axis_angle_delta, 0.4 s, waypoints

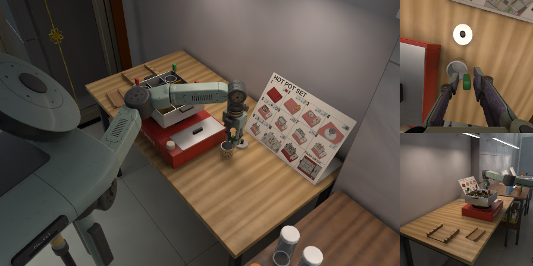R 785 -182 110, 0 0 -100, -11 -99 0, 30. Base. Camera -120 -620 1080, 61 40 -68, 55 -83 0

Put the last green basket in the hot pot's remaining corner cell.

position: 0.0 0.0 0.0; rotation: -0.44 -0.31 0.84 0.5; gripper: 0.0
base: 0.0 0.0 0.0
